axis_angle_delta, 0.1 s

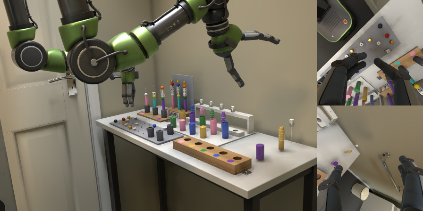R 578 -348 300, 78 -24 -58, 47 -39 79, 126, tips 0 -75 146, 12 74 147, -12 74 147. L 499 246 106, -2 0 -100, 72 69 -1, 16, tips 0 17 145, 12 -16 147, -12 -16 146. Base. Camera -174 -952 416, 55 80 -24, 81 -58 -7

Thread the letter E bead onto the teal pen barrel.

right position: 0.0 0.0 0.0; index: 0.0 0.0 0.0; middle: 0.0 0.0 0.0
left position: -3.1 -0.9 -3.7; rotation: -0.09 -0.20 0.98 3.1; gripper: 1.6; thumb: 0.0 -0.1 -0.1; index: 0.0 0.0 0.0; middle: 0.0 0.1 0.0
base: 0.0 0.0 0.0
